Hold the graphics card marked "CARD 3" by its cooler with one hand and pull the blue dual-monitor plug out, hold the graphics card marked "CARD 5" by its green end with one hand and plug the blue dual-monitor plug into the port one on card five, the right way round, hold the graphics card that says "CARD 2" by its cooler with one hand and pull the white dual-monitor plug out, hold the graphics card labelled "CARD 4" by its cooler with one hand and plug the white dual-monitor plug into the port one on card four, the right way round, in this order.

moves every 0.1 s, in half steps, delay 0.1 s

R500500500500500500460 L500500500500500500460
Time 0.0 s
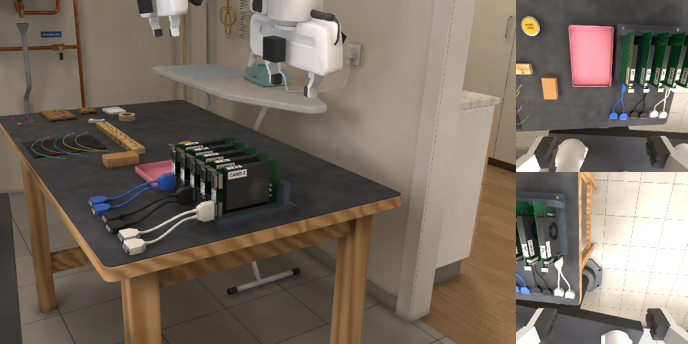C519 R510545478502599510558507419080e417476397 L441532579513599497554491416080e321472543

R494504513500500500460 L497508495504498502460
R485510533500500500460 L493520485510494508460
R473516556499500498460 L490534476517490513500
R467522569499502498476 L485546467524488516500
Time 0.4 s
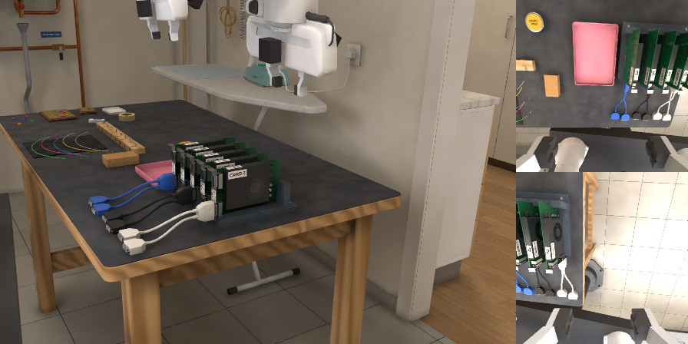C519 R506547485502599510557507418034e418477399 L440537577507600505558500419059e321472542

R462524577 L482556459527488517471
R461526578 L481564453528490516500
R464526578499502498500 L481572450530494510500
R462526580 L482576448529498506500
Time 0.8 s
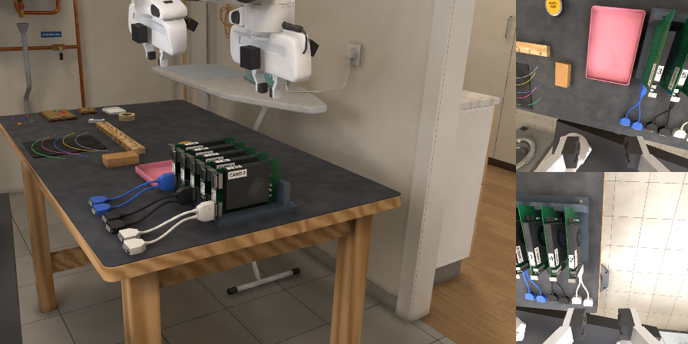C519 R498552502503600509556506417028e422480406 L436551567496596526563523426030e322472539

R462526577 L482578448528502499500
R463528574499500498500 L485580448525506492500
R461528575 L486580450521510485500
R461530578499502498500 L490580452518514480500
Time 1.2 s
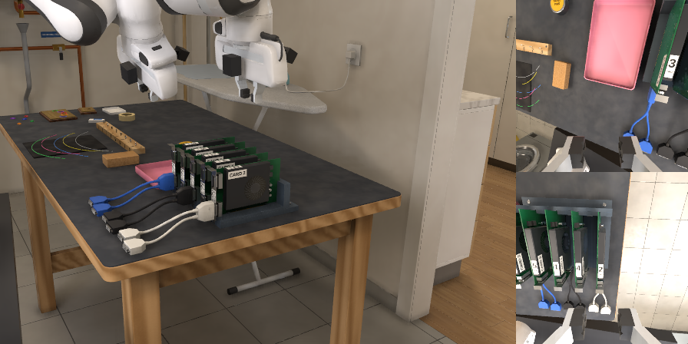C519 R490558519504600508556504417028e425485415 L433568555501589545563534430030e323472537

R461532575 L493576458515516475500
R460532576 L497572464511516472500
R461532575 L501566471507516470500
R463536574499502498500 L503560475506516468500
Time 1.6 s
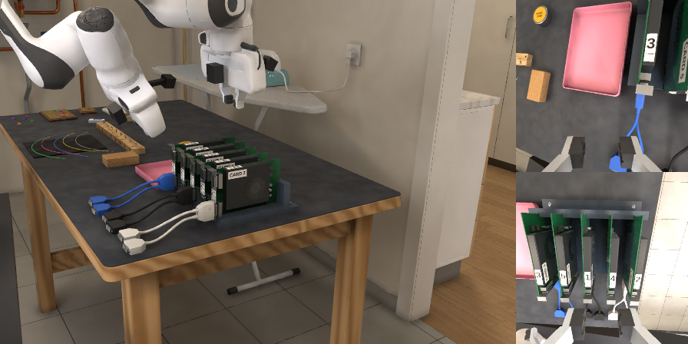C519 R481565536504600507555504416028e427493426 L432584547524582552561529426030e327473535

R463538570 L504554479504516467500
R460540569 L507552484502516468500
R462542565501500497500 L511548491502514468500
R463548562501502497500 L514546496502512468500
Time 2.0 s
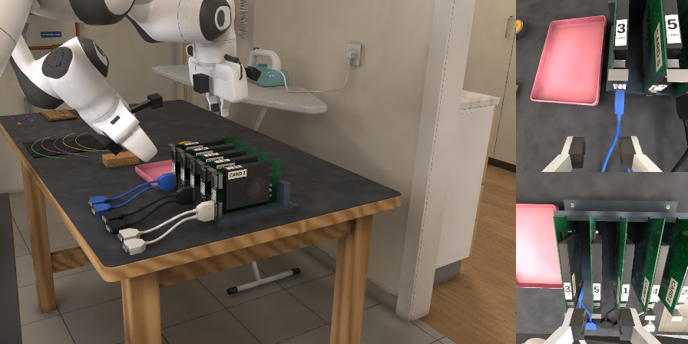C519 R473574551505600506554502416028e428504437 L433596543549571550558516420030e337473538

R466554551 L518542498501512467500
R469560538 L522538501501512467500
R474564518500500500500 L526540508499510475500
R480566503e491512512 L533546515500506484500
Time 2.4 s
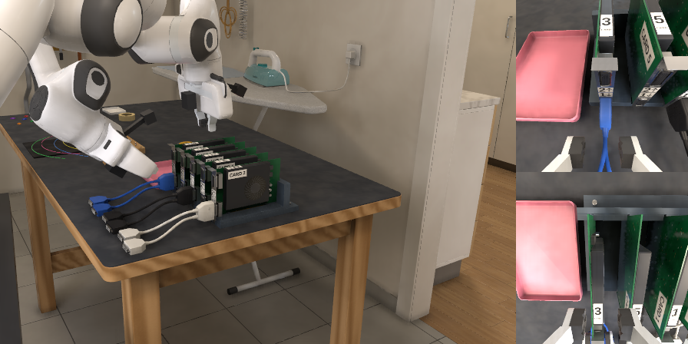C519 R465587560506600505553501415028e427513444 L438605543568558545554503416030e350477545

R487558494 L533544520500504493500
R489542493 L524534516501502497500
R495520496 L513520511
R497508499
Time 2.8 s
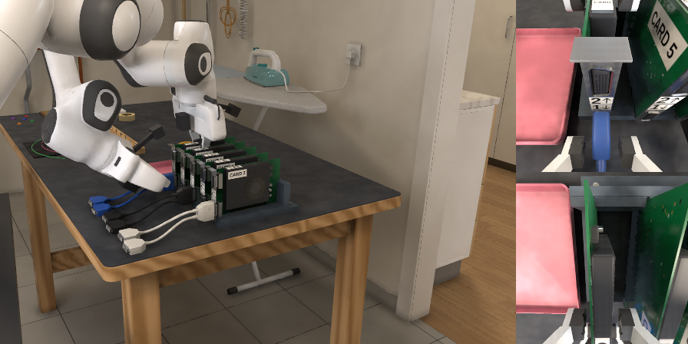C519 R463596559506600506553502415028e426514445 L443613547571555544552501415030e361482551

hold
L501498502
hold
hold
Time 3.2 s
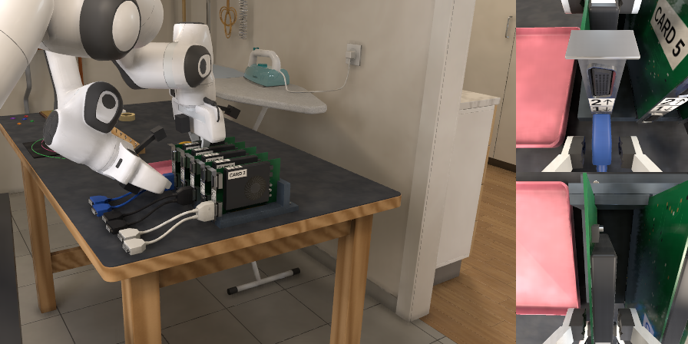C519 R463597559506600506553502415028e426514445 L443613547571555544552501415030e361482551

R500500500500500500471 L500500500500500500470
hold
hold
hold
hold
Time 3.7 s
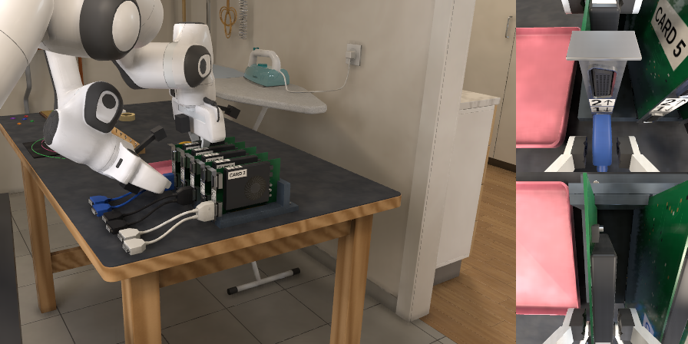C519 R463597559506600506553502415016e426514445 L443613547571555544552501415015e361482551

hold
hold
R503500501 L496500498
R504500502 L492500495
R507500503 L488500491
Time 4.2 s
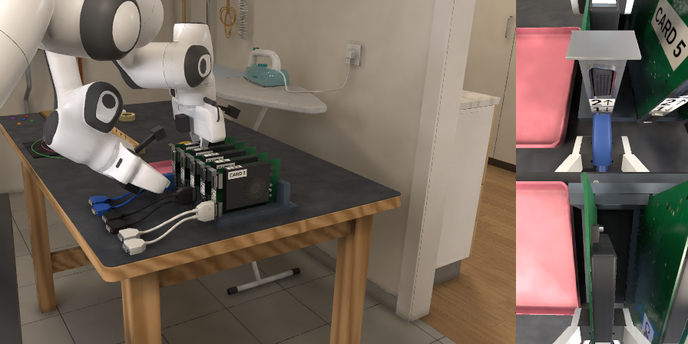C519 R463597559506600505553501415016e426514445 L443613547571555544553501415014e361482551

R510500505 L480502486
L473502483
R508502502 L471504480
R501502497 L480502486
